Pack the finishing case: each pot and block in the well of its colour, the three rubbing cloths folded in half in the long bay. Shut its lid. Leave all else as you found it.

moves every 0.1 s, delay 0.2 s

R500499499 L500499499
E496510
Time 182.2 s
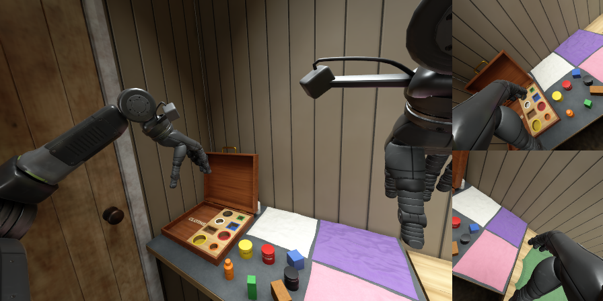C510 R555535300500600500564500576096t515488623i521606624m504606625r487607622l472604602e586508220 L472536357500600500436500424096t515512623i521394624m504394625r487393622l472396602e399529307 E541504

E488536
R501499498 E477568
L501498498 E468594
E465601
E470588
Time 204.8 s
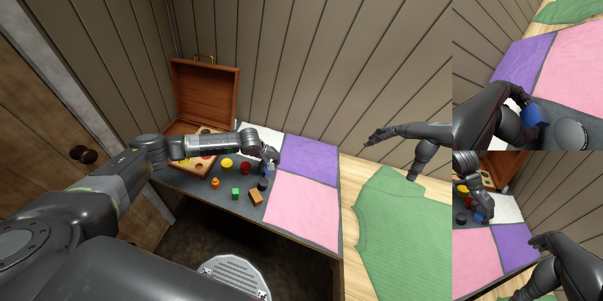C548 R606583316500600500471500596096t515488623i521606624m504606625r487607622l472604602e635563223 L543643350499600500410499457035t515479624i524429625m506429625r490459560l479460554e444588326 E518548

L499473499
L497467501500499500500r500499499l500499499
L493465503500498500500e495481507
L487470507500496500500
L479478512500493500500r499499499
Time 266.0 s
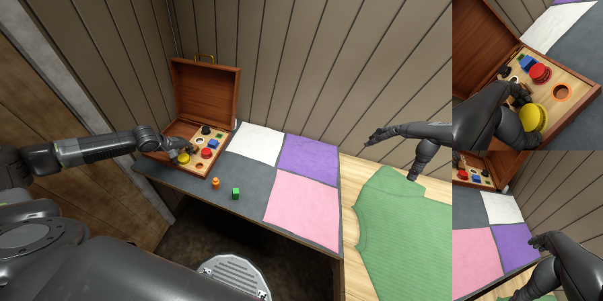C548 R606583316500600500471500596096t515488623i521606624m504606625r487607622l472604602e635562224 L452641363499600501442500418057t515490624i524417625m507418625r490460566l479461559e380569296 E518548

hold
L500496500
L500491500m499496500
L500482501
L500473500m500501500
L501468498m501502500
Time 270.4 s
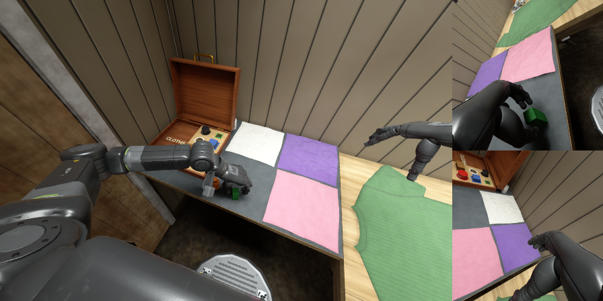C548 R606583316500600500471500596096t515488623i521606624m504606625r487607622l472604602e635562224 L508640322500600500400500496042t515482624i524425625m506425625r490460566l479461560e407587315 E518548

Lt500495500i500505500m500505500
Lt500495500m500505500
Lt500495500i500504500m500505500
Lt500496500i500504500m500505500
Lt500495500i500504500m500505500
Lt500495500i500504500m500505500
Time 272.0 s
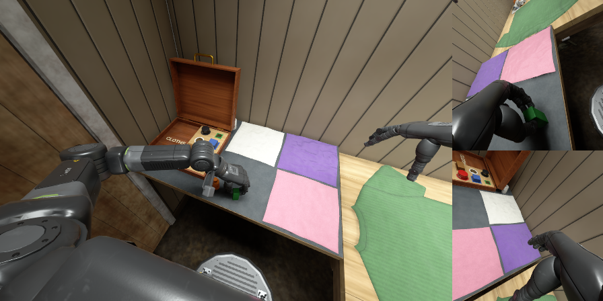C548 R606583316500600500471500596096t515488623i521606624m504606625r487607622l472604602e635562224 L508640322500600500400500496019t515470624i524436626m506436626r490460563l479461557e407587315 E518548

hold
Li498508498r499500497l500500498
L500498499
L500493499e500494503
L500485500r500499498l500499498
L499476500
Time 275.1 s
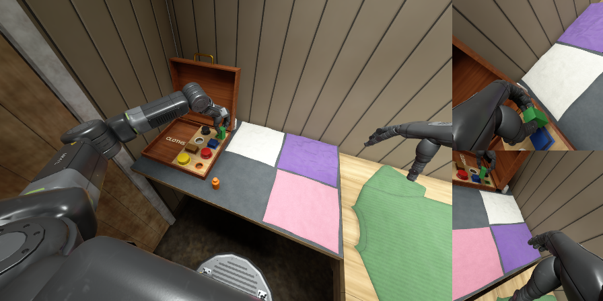C548 R606583315500600500471500596096t515488623i521606624m504606625r487607622l472604602e635562223 L494618387500600499440500420019t515470624i523436625m507437625r490458556l478459551e414575323 E518548

L493509528501489500500e515499506
L494516523501491500500
L496522513
L498523503500498500500
L499518499
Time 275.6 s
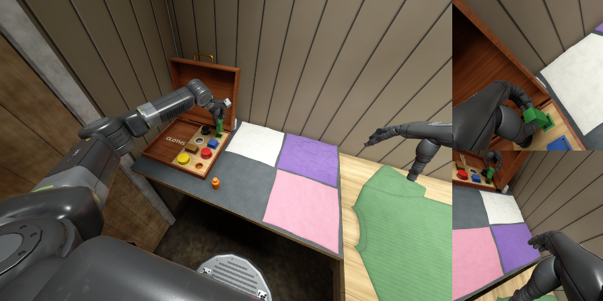C548 R606583315500600500471500596096t515488623i521606624m504606625r487607622l472604602e635562223 L490622403500600499459500409019t515471624i524437625m506437625r490457556l478459551e422575327 E518548

L500509499
L499504499501500500500
hold
hold
hold
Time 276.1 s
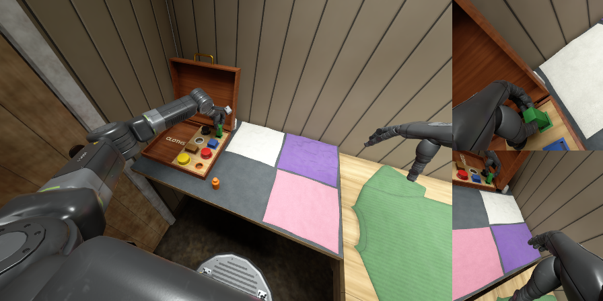C548 R606583315500600500471500596096t515488623i521606624m504606625r487607622l472604602e635562223 L490630404500600499460500408019t515471624i524437625m506437625r490457556l478459551e424579326 E518548

hold
L498500500500501500500
L498502500501502501500
L498504499
L498504499500500500500
L498504500
L499503500
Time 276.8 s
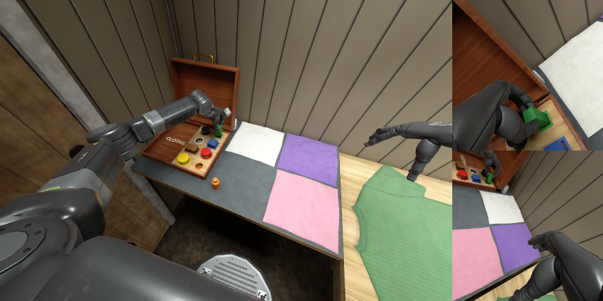C548 R606583315500600500471500596096t515488623i521606624m504606625r487607622l472604602e635562223 L489631404499600501459500409019t515471624i524437625m506437625r490457556l478459551e423579326 E518548

L500503499
L500504499
L499505499
L499504499
L499504499
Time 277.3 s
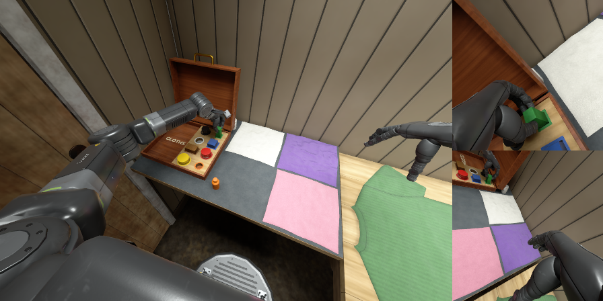C548 R606583315500600500471500596096t515488623i521606624m504606625r487607622l472604602e635562223 L489634404500600500459500409019t515471624i524437625m506437625r490457556l478459551e424581326 E518548

L499504499
L499504499
L500504499
L500504499
L500504499
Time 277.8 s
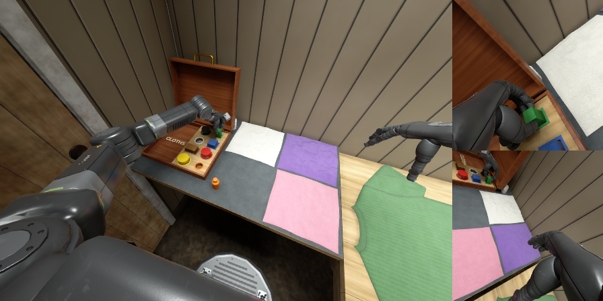C548 R606583315500600500471500596096t515488623i521606624m504606625r487607622l472604602e635562223 L489637404500600500459500409019t515471624i524437625m506437625r490457556l478459551e424582325 E518548

L499505499
L499499499i498506499
hold
hold
hold
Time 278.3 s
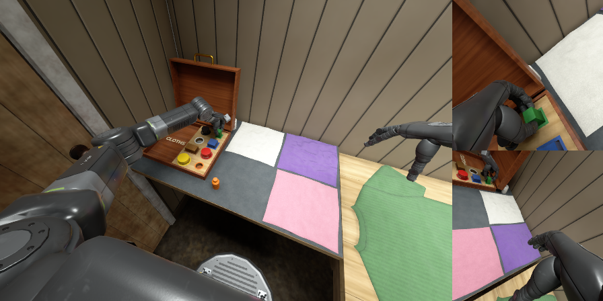C548 R606583316500600500471500596096t515488623i521606624m504606625r487607622l472604602e635562224 L489638404500600500459500409019t515471624i524437625m506438624r490457556l478459551e425582326 E518548

L499499499
hold
Lt500490498i500504499m500505498
Lt500499500i500501500m500501500
Lt500501500i500499500m500499500
Lt500501500i500498500m500498500
Lt500502500i500497500m500498500
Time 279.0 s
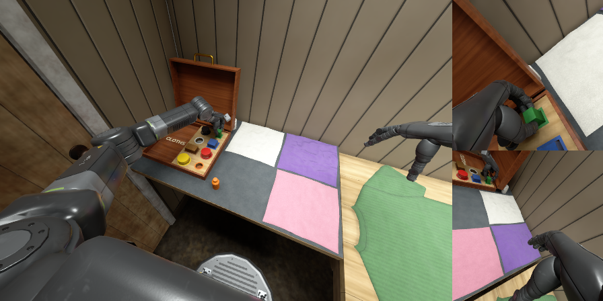C548 R606583315500600500471500596096t515488623i521606624m504606625r487607622l472604602e635562223 L489638404500600500459500409021t515473625i523436626m506437625r490457556l478459551e424582325 E518548

Lt500502500i500497500m500497500
Lt500506500i500494500m500493500r500501502l500501502
Lr500500504l501502505
Lt500503500i500496500r500501504l500501504
Lr501503504l501502503
Lr500502504l501501504
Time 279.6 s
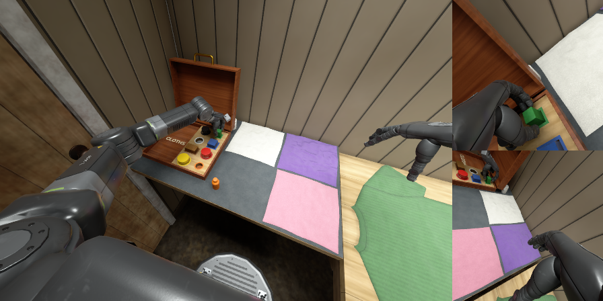C548 R606583315500600500471500596096t515488623i521606624m504606625r487607622l472604602e635562223 L489638404500600500459500409034t515479625i523429625m506429625r490457559l478460554e424582325 E518548

Lr500501505
Ll500499503
Ll500500501
Lr500500501l500500501
hold
hold
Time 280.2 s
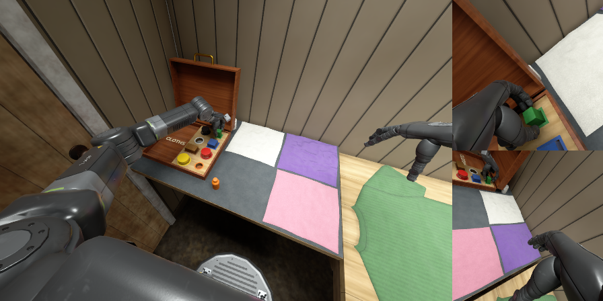C548 R606583315500600500471500596096t515488623i521606624m504606625r487607622l472604602e635562223 L489638404500600500459500409035t515479625i523428625m506428625r490460566l478461559e424582325 E518548

L499493499
L499486499
L499477500
L499470499
L499465496500501500500
L499466492500502500500t500502500i500498500m500497501
L499474482500505500500t500506500i500494500m500493501
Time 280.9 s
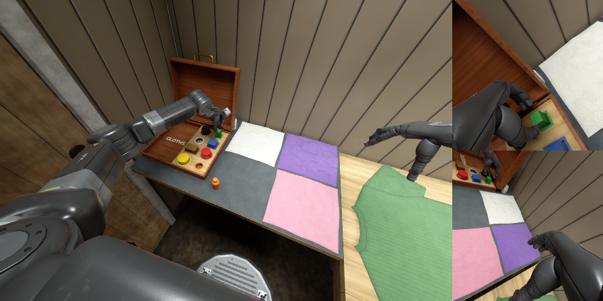C548 R606583315500600500471500596096t515488623i521606624m504606625r487607622l472604602e635562223 L489631404500600500459500409035t515479625i523428625m506428625r490460566l478461560e423579326 E518548

L499482473500508500500m500494500
L499491466500509500500
L499497464499509500500e477497490
L499500464499510500500
L499499465500510500500
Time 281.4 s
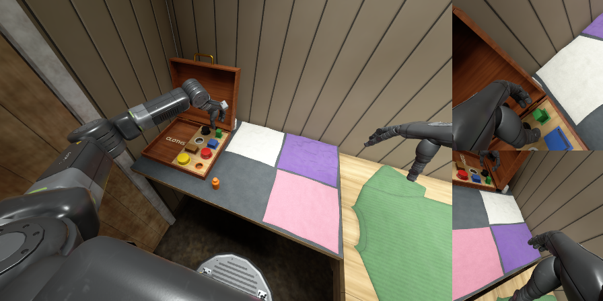C548 R606583315500600500471500596096t515488623i521606624m504606625r487607622l472604602e635562223 L489618393500600501450501413047t515484625i523422626m506422625r490460566l478461560e415576324 E518548

L499499464499510499500
L499499464499510499500
L499499464500510500500
L500499464500510500500
L499499465499510500500
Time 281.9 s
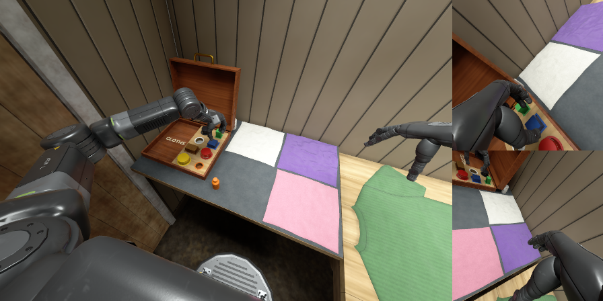C548 R606583315500600500471500596096t515488623i521606624m504606625r487607622l472604602e635562223 L489618374500600500435500424047t515485625i523422625m506422625r490460566l478461560e404575318 E518548

L499499464499510500500
L499499465500509500500
L499499465500509500500
L499500465499510500500
L500500465499510500500e489494492
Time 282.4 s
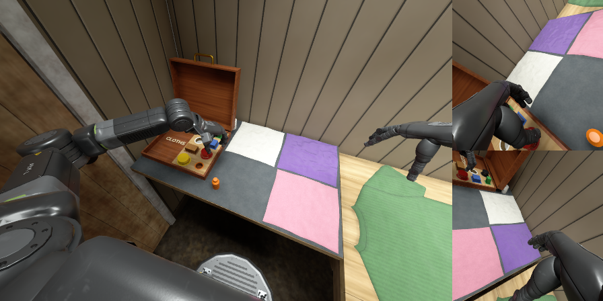C548 R606583316500600500471500596096t515488623i521606624m504606625r487607622l472604602e635562224 L489618356500600501422500437047t515485625i523422625m506422625r490460566l478461560e396574313 E518548

L499503466499509500500
L499508468500509500500
L499518475500507500500
L500526485500504499500
L500533492499502500500
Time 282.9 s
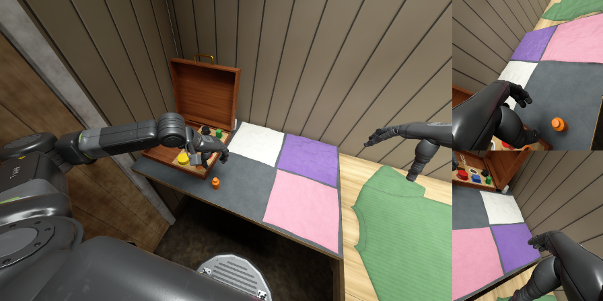C548 R606583316500600500471500596096t515488623i521606624m504606625r487607622l472604602e635563224 L489620337500600500413500452047t515485625i523422625m506422625r490460566l478461560e391573308 E518548

L500534498
L499532500
L499529500
L500521500
L500512499
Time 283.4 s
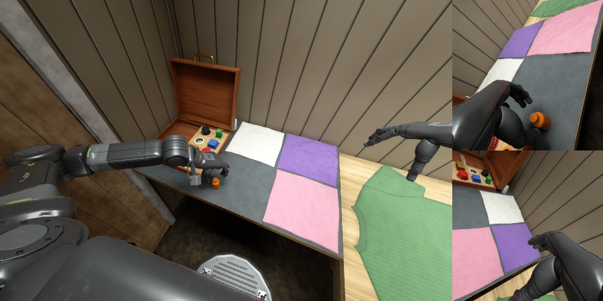C548 R606583316500600500471500596096t515488623i521606624m504606625r487607622l472604602e635563224 L489636333500600500411500455047t515485625i523422625m506422625r490460566l478461560e391579306 E518548

L500505499
hold
hold
L499499500
Lt500494500i500503500m500503500
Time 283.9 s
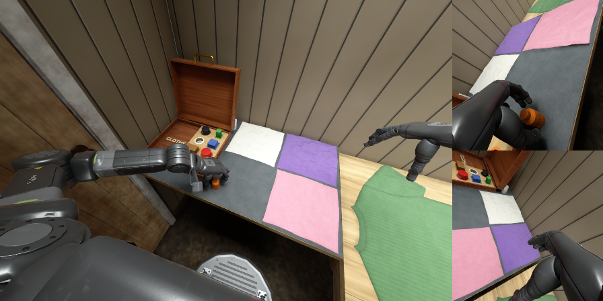C548 R606583316500600500471500596096t515488623i521606624m504606625r487607622l472604602e635563224 L489643333500600500411500455047t515485625i523422625m506422625r490460566l478461560e392582305 E518548

Lt500489500i500509500m500508500
Lt500486500i500512500m500512500
Lt500487500i500512500m500512500
Lt500495500i500511500m500511500
Lt500497498i500501499m500501499
Lt501489496i499503498m500502498r500500498l500499498
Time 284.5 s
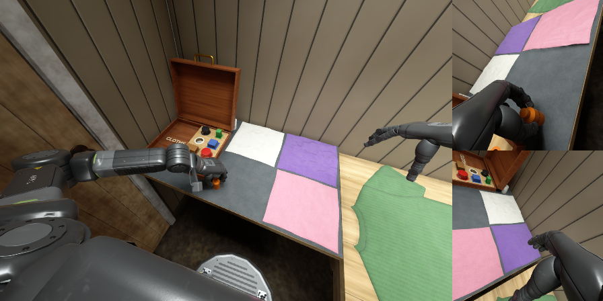C548 R606583316500600500471500596096t515488623i521606624m504606625r487607622l472604602e635563224 L489643333500600500411500455024t515473626i524433626m506433626r490460566l478461560e392582305 E518548

Lt502480494i499504498m500504497r500500497l501500497
Li499508498m500507497r500500497l501499497
L500499500m500508497r500500497l501499497
Li499510497r500500497
Lr500500497l500500498
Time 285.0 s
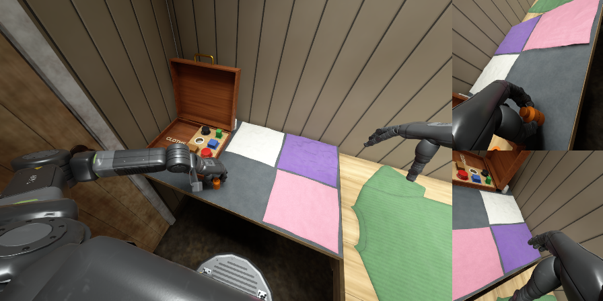C548 R606583316500600500471500596096t515488623i521606624m504606625r487607622l472604602e635563224 L489643333500600500411500455023t515471624i524433626m506433625r490460563l479460556e392582305 E518548

Lr500500497l500500498
L500498500
L500494500i498509498r500499497l500499498
L500488500
L499479500
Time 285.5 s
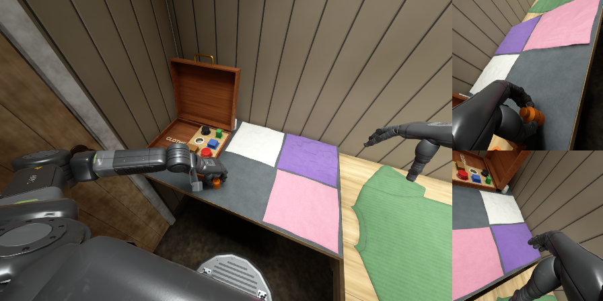C548 R606583316500600500471500596096t515488623i521606624m504606625r487607622l472604602e635563224 L489642333500600500411500455022t515471624i524434625m507433625r490460559l479460553e392582305 E518548

L499472500r500499499l500499499
L497469502
L494470506
L489476512r499499499
L484484518
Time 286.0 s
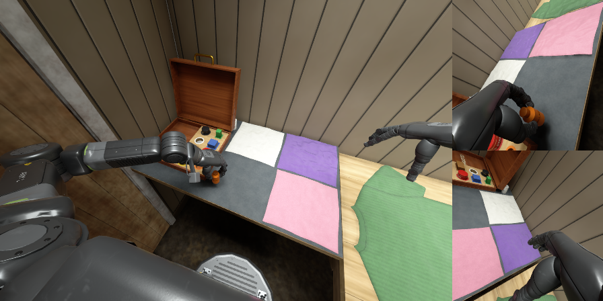C548 R606583316500600500471500596096t515488623i521606624m504606625r487607622l472604602e635563224 L488630334500600500411500455023t515471624i524433626m507433625r490458557l478458551e390577306 E518548

L480492522
L478497524
L478498524
L478500524
L479503524
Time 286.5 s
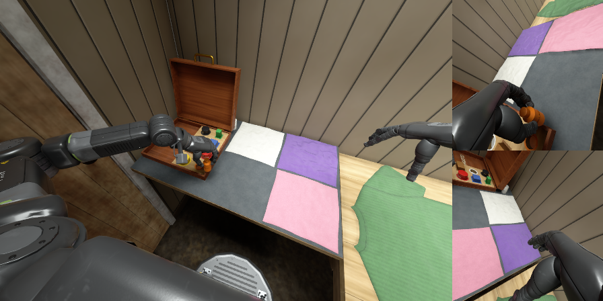C548 R606583316500600500471500596096t515488623i521606624m504606625r487607622l472604602e635563224 L479624345500600500411500455023t515471624i524433626m507433625r489458556l478458551e386571303 E518548

L480506522
L486513515e498498499
L493519508
L497517502
L500511500
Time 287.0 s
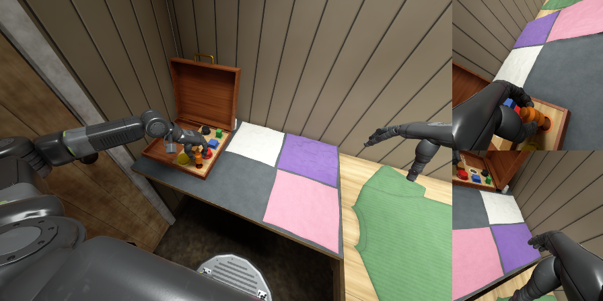C548 R606583315500600500471500596096t515488623i521606624m504606625r487607622l472604602e635562223 L470628355500600500411500455023t515471624i524433626m507433625r489458556l478458551e384569302 E518548

L500505499
hold
hold
hold
L500499500
hold
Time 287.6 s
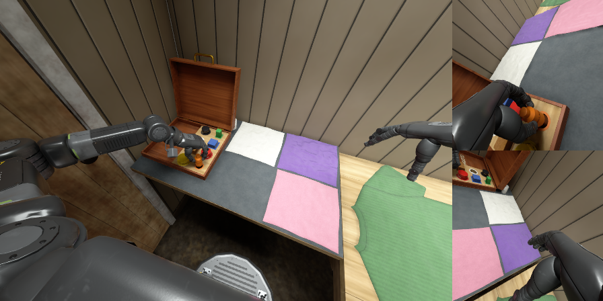C548 R606583316500600500471500596096t515488623i521606624m504606625r487607622l472604602e635562224 L469633356500600500411500455023t515471624i524433626m507433625r489458556l478458551e385571302 E518548

L501499500
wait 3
L499500499501500499500
L498502499502500498500t503484495m499508497r500499500
L497504498501500498500
L497505498
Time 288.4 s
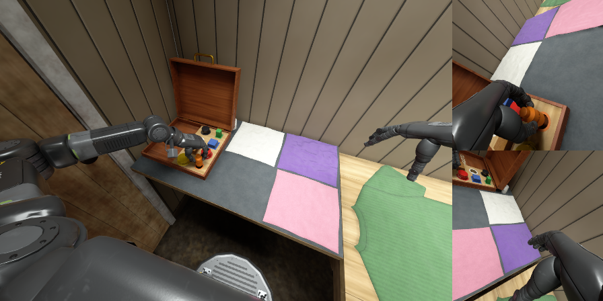C548 R606583316500600500471500596096t515488623i521606624m504606625r487607622l472604602e635562224 L469633356501600501411501455023t515471624i524433626m506433625r489458556l478458551e385571302 E518548

L498505499500500499500
L500504500
L500504499
L500505499
L500505499
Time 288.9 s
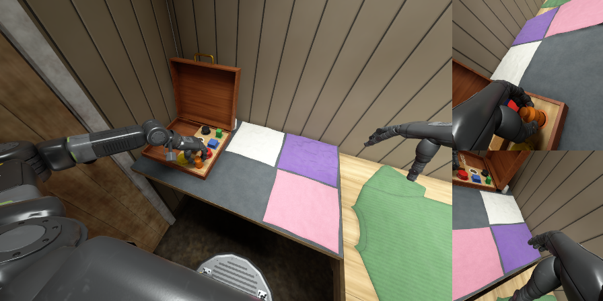C548 R606583316500600500471500596096t515488623i521606624m504606625r487607622l472604602e635562224 L469636355503600501411503455022t516471624i524433626m506433625r490457556l478458551e384571301 E518548

L500504500
L500504500t501484495i499510497
L500504500
L500504500
L500504500
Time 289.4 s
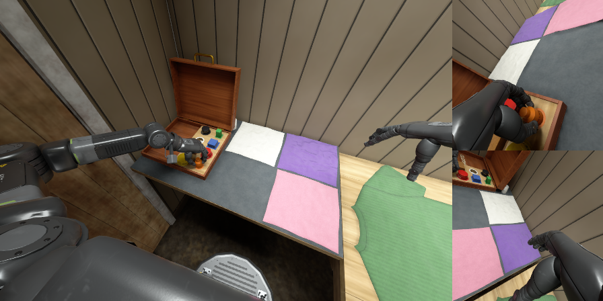C548 R606583316500600500471500596096t515488623i521606624m504606625r487607622l472604602e635562224 L469639355503600501411503455022t516471624i524433626m506433625r490457556l478458551e384572301 E518548

L500504499
L500504499
L500505499
L500499500
hold
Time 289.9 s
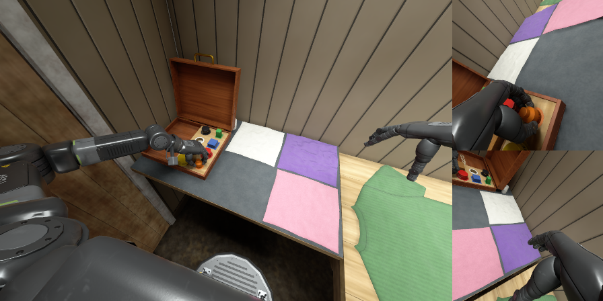C548 R606583316500600500471500596096t515488623i521606624m504606625r487607622l472604602e635562224 L469641355503600502411503455022t515471624i524434625m506434625r490457556l478458551e385573301 E518548

hold
hold
L499499499
hold
Lt501487497i499507498m500506498
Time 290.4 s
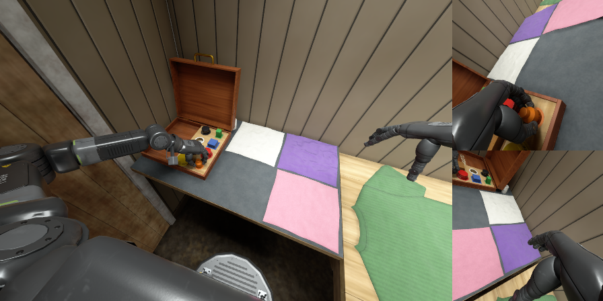C548 R606583315500600500471500596096t515488623i521606624m504606625r487607622l472604602e635562224 L469641355503600501411503455022t515471624i524434625m506434625r490457556l478458551e385573301 E518548

Lt500495499i500503499m500502499
Lt500501500i500499500m500499500
Lt500501500
Lt500502500i500498500m500498500
Lt500502500i500498500m500498500
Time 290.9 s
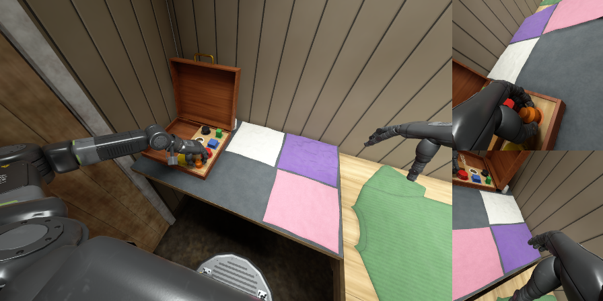C548 R606583316500600500471500596096t515488623i521606624m504606625r487607622l472604602e635562224 L469641355503600501411503455025t515473624i524433625m506432625r490457556l478458551e385573301 E518548

Lt500505500i500495500m500495500r500501501l500500501
Lt500507500i500493500m500494500r500502503l501502503
Lt500506500r500501503l501503504
Lr500501506l500501504
Lm501499500r500501505l500500503
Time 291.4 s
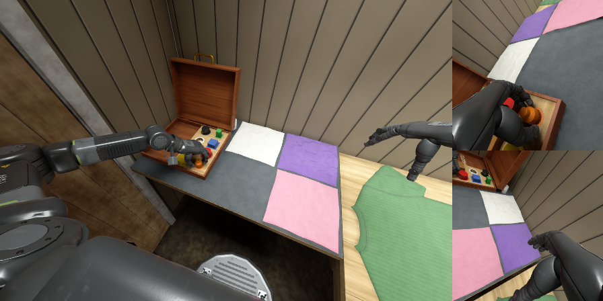C548 R606583316500600500471500596096t515488623i521606624m504606625r487607622l472604602e635562224 L469641355503600501411503455038t515479624i524426625m506426625r490458558l478459553e385573301 E518548

Lr500500504l500500503
Lr500500502
Lr500500502l501500502
hold
Ll501500501
hold
L500499499
L500494499
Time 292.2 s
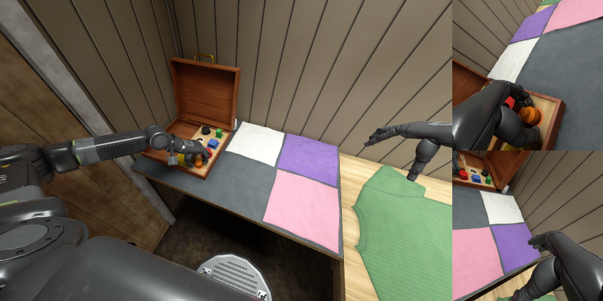C548 R606583316500600500471500596096t515488623i521606624m504606625r487607622l472604602e635562224 L469641355503600501411503455041t515481624i524424625m507425625r490459566l479460559e385573301 E518548

L500486500
L500476500
L500467499
L500462499
L500460500
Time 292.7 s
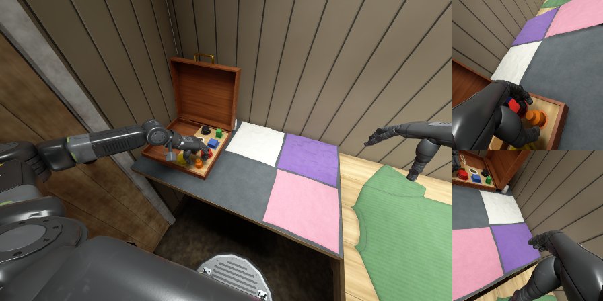C548 R606583315500600500471500596096t515488623i521606624m504606625r487607622l472604602e635562224 L469633355503600501411503455041t515481624i524424625m507425625r490459566l479461559e384571300 E518548

L502460501
L505461502501500499500
L510463504501499498500
L514464506502498498500
L518467508502498497500
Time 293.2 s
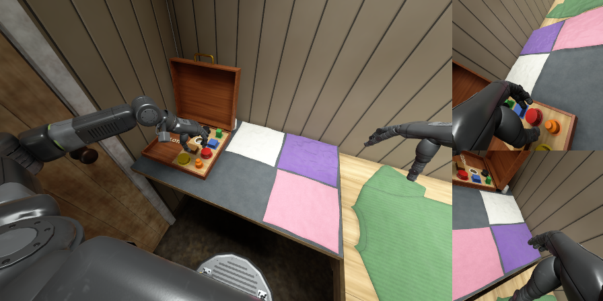C548 R606583316500600500471500596096t515488623i521606624m504606625r487607622l472604602e635562224 L470613356504600502411504455041t515481624i524424625m507425625r490459566l479461559e383566300 E518548

L522470510502497496500
L525473511503496496500e516498518
L526474512504496496500
L527475512504497495500
L527476512503497495500
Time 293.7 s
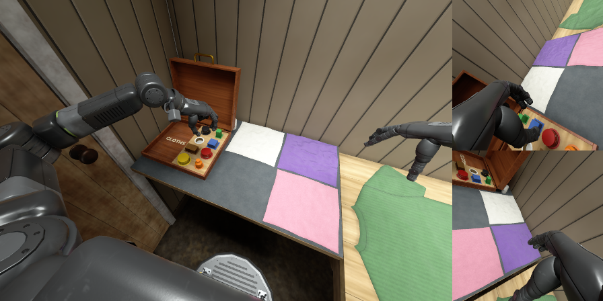C548 R606583316500600500471500596096t515488623i521606624m504606625r487607622l472604602e635562224 L482596361509599507414512450041t515481624i524424625m507425625r490459566l479461559e388565308 E518548

L527475512503496495500
L526475512503496495500
L526475511504497495500
L527475511504497495500
L527475511504496496500
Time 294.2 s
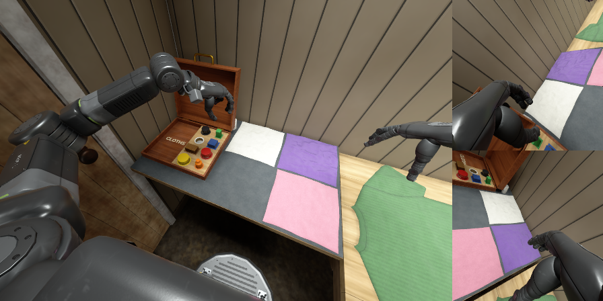C548 R606583315500600500471500596096t515488623i521606624m504606625r487607622l472604602e635562223 L496584368518598514419522446041t515481624i524424625m507425625r490459566l479461559e399565317 E518548

L527475512504496496500
L527475512504496495500
L526475511504496495500
L526475511504497495500e525491512
L526476511503497495500e525490511
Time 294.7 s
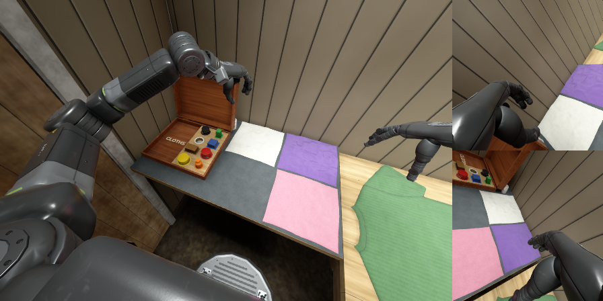C548 R606583315500600500471500596096t515488623i521606624m504606625r487607622l472604602e635562223 L512571375524595521425532442041t515481624i524424625m507425625r490459566l479461559e412563325 E518548

L526475511503496495500e526491510
L526475511504496495500e527491509
L526475511504496495500
L526475511504496495500
L525476511504497495500
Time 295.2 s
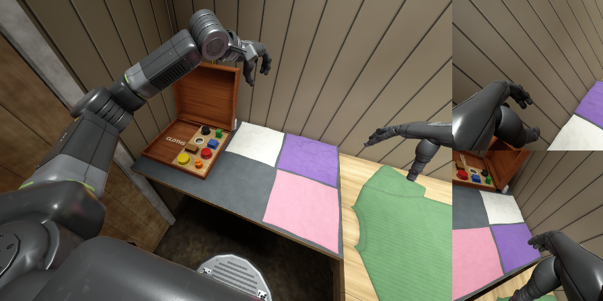C548 R606583315500600500471500596096t515488623i521606624m504606625r487607622l472604602e635563223 L526558382530591529432542440041t515481624i524424625m507425625r490459566l479461559e426558331 E518548

L522478510504497496500
L515485506502498497500
L509490503502499498500
L503494502501499499500
hold
